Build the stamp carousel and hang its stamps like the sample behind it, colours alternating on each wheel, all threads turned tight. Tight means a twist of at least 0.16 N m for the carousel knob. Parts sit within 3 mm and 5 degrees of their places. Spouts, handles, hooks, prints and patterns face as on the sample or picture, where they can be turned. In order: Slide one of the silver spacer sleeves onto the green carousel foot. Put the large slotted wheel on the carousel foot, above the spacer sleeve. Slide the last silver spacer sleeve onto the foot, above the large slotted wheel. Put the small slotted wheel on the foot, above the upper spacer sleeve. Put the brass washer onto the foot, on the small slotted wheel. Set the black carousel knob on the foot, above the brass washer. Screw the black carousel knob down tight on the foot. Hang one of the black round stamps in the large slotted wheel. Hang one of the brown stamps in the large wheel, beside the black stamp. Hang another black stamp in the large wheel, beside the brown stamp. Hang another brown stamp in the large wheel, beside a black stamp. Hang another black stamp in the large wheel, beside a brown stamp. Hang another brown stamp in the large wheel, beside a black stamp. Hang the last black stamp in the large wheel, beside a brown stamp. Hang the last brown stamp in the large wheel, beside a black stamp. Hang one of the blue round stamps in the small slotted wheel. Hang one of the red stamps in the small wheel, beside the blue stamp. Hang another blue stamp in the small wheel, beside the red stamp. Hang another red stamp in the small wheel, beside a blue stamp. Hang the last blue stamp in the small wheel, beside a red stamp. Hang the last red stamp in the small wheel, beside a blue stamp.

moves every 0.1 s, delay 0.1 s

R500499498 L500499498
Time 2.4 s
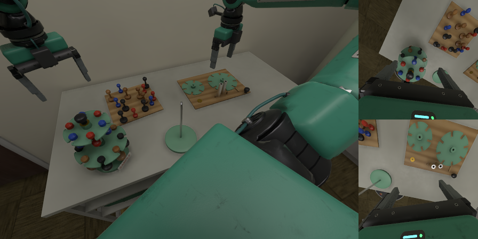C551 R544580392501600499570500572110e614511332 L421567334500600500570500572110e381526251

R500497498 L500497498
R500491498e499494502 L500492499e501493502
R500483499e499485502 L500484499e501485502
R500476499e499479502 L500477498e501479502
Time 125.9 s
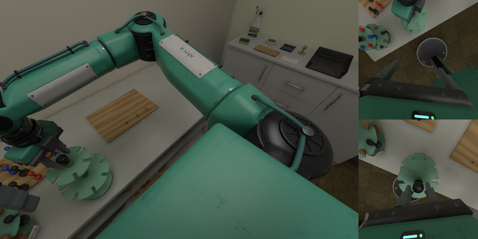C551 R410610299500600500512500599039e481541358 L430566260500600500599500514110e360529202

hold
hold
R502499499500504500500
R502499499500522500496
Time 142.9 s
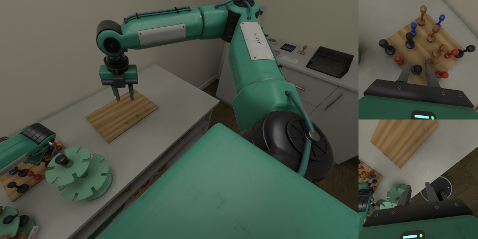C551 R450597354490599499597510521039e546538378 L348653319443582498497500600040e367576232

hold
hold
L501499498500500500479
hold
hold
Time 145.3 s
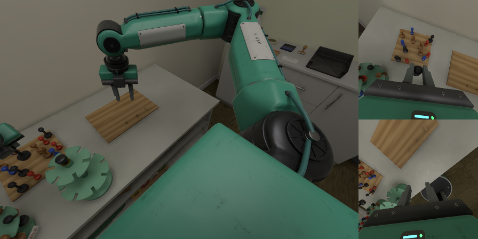C551 R450597354490599499597510521039e546538378 L365606306453581533558500582022e356550202

L527494457500520500500e500497449
L528501460500520500500
L529509465499519500500
L530518468499519499500
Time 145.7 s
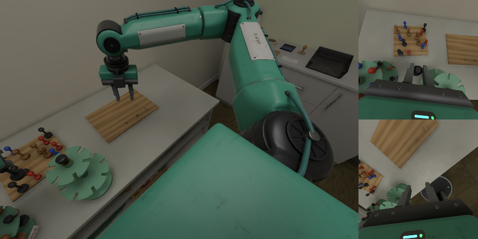C551 R450597355490599499597510521039e546538379 L377603289464581546579500562022e356549181

L531527473500520499500
L532533476500520500500
L533538477500520500500
L534540479500519500500e504516484
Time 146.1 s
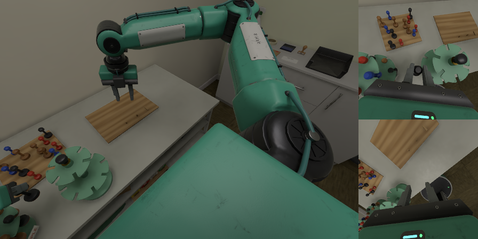C551 R450597355490599499597510521039e546538379 L389614278478582553593500537022e358555167

L533541480500519500500
L531540481500518500500
L528535483500517500500
L524529488500514500500
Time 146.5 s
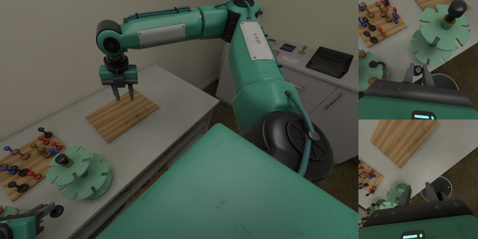C551 R450597355490599499597510521039e545538379 L403631269494582557599500511022e360562161

L517522497499510500500
L511516505499506500500
L506508510
L502504510
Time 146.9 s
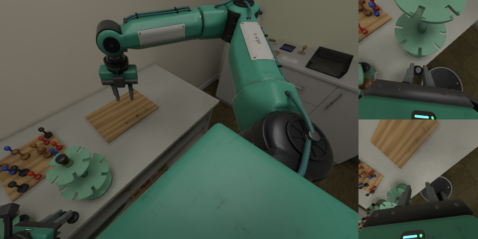C551 R450597355490599499597510521039e545538379 L410641268503582557600500495022e360567163

L501500506
L501499502
hold
hold
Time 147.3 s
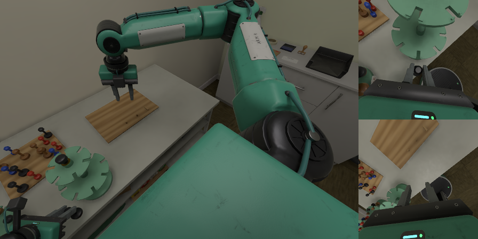C551 R450597355490599499597510521039e545538379 L411642271503582557600500495022e359568166

hold
hold
L500498507
L499498515
L500498520e495498525
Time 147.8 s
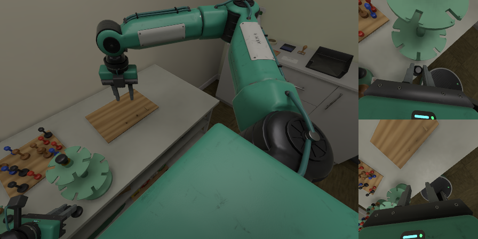C551 R450597355490599499597510521039e545538379 L410642273503582557600500495022e359568167

L500498520e495497523
L501499519
L500499517501501500500
L496500512501502500500
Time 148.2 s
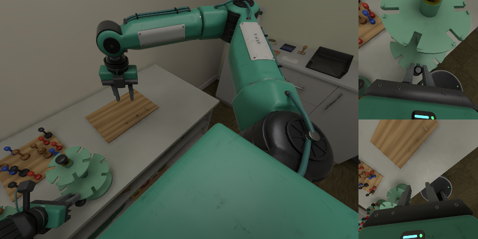C551 R450597355490599499597510521039e545538379 L410642281503582557600500494022e357568176

L491499507500504500500
L486500505500506500500
L483500504500508500500
L485500504500507500500
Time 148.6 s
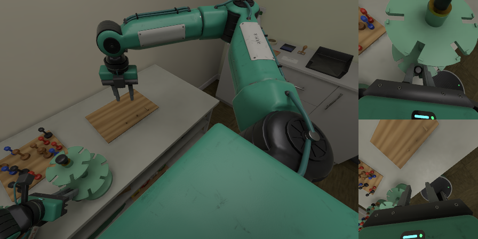C551 R450597355490599499597510521039e545538379 L406642285507582557599500487022e356565179

L490500503500504500500
L496499502
L499499500500501501515
hold
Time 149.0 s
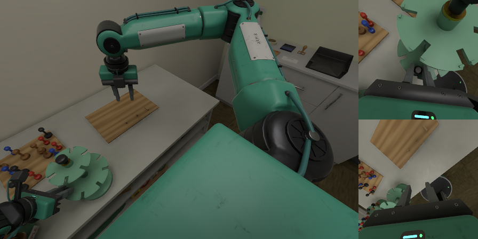C551 R450597355490599499597510521039e546538379 L402642286510582557598500482022e356562178

L501500499500500500500
hold
hold
hold
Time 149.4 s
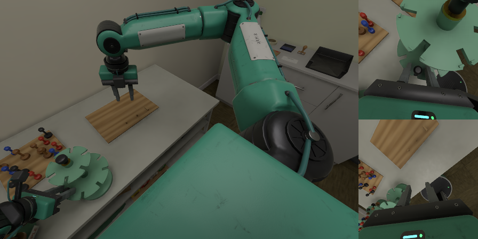C551 R450597355490599499597510521039e546538379 L402642286511582556598500482037e356562178

L501498498
L500491493
L498484489500499500503
L492482491500497500500
L485483497500494500500
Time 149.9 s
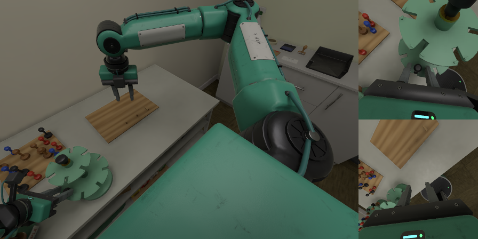C551 R450597355490599499597510521039e546538378 L401639283510582556598500482040e357560175

L475488507500488500500e500494500
L467493516500483500500e498497507
L462495521500481500500e498500514
L460494522500481500500e498502516
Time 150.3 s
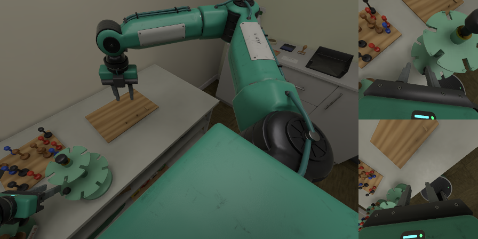C551 R450597355490599499597510521039e545538379 L391634286501582557600500498040e357557174

L461495520500480500500e498503517
L461496519500480501500e498502520
L460494520501480501500
L460494520501480500500
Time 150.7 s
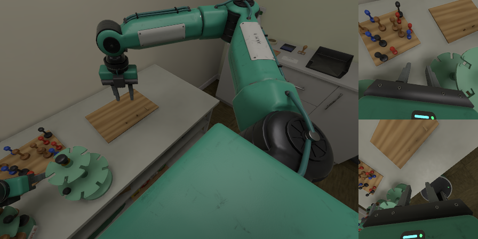C551 R450597355490599499597510521039e546538379 L375632295485582555597500526040e356558180

L461495520500480500500
L462496521500480501500
L464497522500480501500
L467498523500480500500
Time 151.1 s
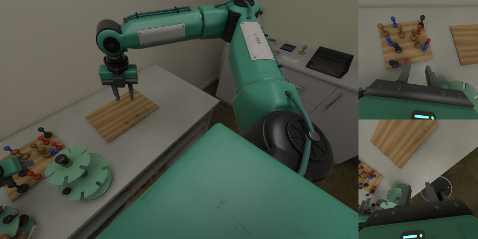C551 R450597355490599499597510521039e546538379 L358631304470582549585500553040e355558189

L471500525500481500500
L475503527500481501500e505504542
L480506530500480501500e508506547
L484509533500480501500e512510553
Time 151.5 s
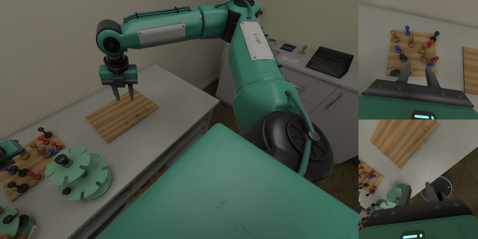C551 R450597355490599499597510521039e546538378 L345631314458582538567500574040e356560204

L488512534500481500500e515512552
L490513532501483500500
L490514526501487501500
L490514518500491501500
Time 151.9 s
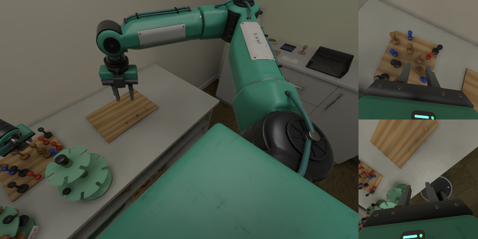C551 R450597354490599499597510521039e546538378 L338636328449582525544500590040e362564224

L492513509
L493509504
L496505500
hold
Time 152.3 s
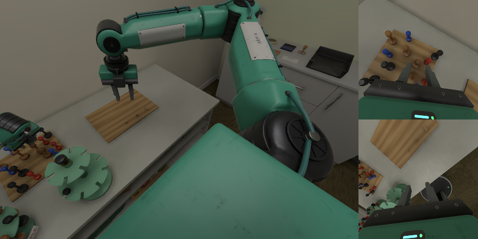C551 R450597354490599499597510521039e546538378 L335642334447582521536500593040e366568233

hold
hold
L498505500
L494511501
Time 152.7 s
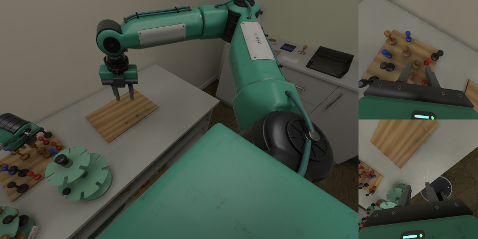C551 R450597354490599499597510521039e546538378 L334642334446582521537500593040e366569233

L492515502
L491515502
L492516502
L492514502
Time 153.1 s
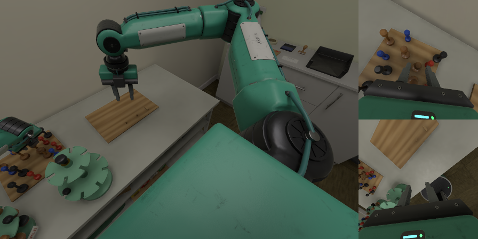C551 R450597354490599499597510521039e546538378 L331649335447582521537500593040e368572235

L494509501
L496506501
L498503500
hold
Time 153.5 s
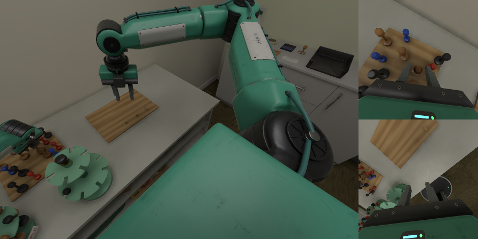C551 R450597354490599499597510521039e546538378 L328654336447582521537500593040e369575237

hold
L500498498500499500478
hold
hold
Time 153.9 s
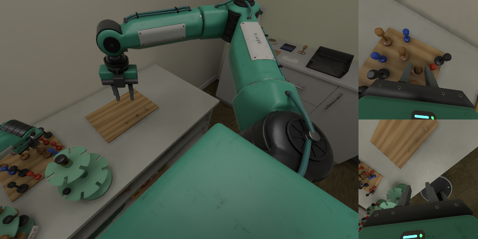C551 R450597354490599499597510521039e546538378 L328654336446582520536500593024e370575237

hold
hold
L501499499501500500495
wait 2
L500489498500501500500
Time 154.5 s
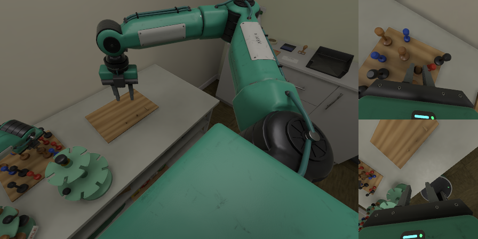C551 R450597354490599499597510521039e546538378 L328654336446582521536500593022e369575237

L500478496
L499466488500504500500
L499460479500507500500
L498455471500510500500
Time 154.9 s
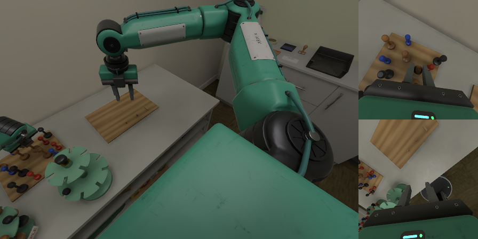C551 R450597354490599499597510521039e546538378 L328644333447582523540500592022e366571233

L498455466500511500500
L499456464500512499500
L501458464500513499500
L510461463499514500500
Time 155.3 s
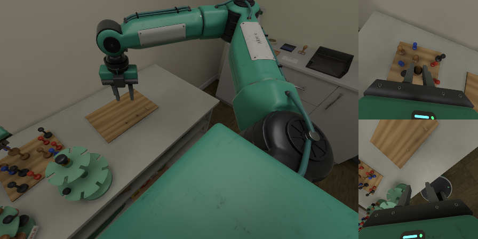C551 R450597354490599499597510521039e546538378 L327626320452582532554499584022e358560214

L520466463499515500500
L533476466500515500500
L543486470500515500500
L551497476500515500500
